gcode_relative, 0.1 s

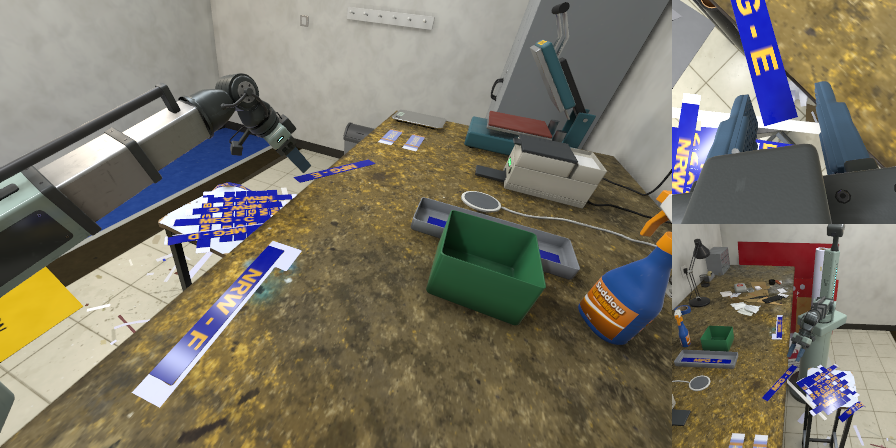R 420 -700 1058, 10 -64 -77, -99 -16 0, 46. Camera -271 -502 1385, 74 -34 -58, -36 -93 10

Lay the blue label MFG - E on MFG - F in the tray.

G91 G1 X1.3 Y4.2 Z-3.3 A-0.1 B0.1 C1.7 S45.8
